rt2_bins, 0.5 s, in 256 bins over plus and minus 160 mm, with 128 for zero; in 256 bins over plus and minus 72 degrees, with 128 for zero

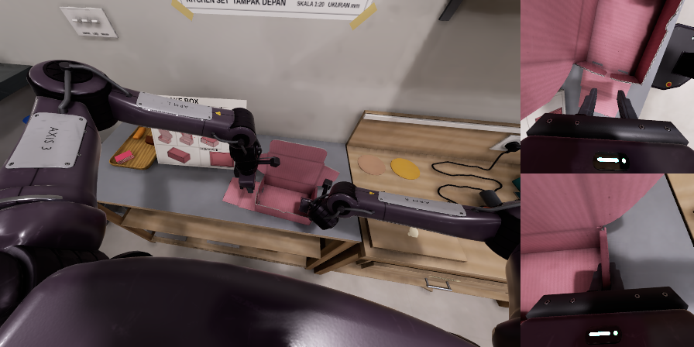R 467 -119 22, 56 -3 -83, -5 -100 0, 9. L 456 125 97, 8 -3 -100, -99 -15 -8, 37. Base. Head 13 54. Camera 126 15 656, 57 13 -81, 22 -98 0

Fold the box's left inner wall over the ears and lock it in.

0 128 128 128 128 128 128 236 123 171 126 116 130 189 150 128 128 128 128 128
